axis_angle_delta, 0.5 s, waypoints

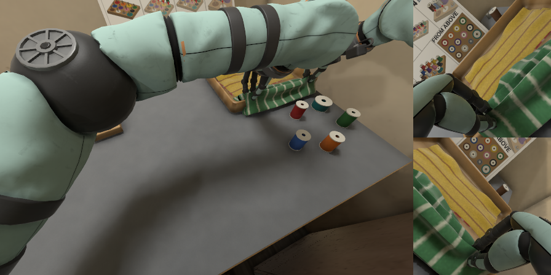R 718 -295 51, 0 -1 -100, 92 40 0, 1, tips 12 31 106, 18 44 106, 3 44 106. L 643 -120 51, 0 0 -100, -92 -40 0, 0, tips 12 -32 105, 18 -43 106, 2 -44 107. Base. Head 0 28. Camera 305 -1 313, 60 0 -80, 0 -100 0

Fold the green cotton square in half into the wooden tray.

right position: -0.1 -0.2 0.3; rotation: 0.78 0.61 0.13 0.6; gripper: 0.0; thumb: 0.2 1.5 -0.5; index: -0.2 -1.1 -0.4; middle: 0.0 -0.7 -0.3
left position: -0.2 -0.2 0.3; rotation: -0.97 -0.15 -0.20 0.2; gripper: 0.0; thumb: 0.1 -1.3 -0.4; index: -0.1 0.8 -0.3; middle: 0.1 0.7 -0.3
base: 0.0 0.0 0.0
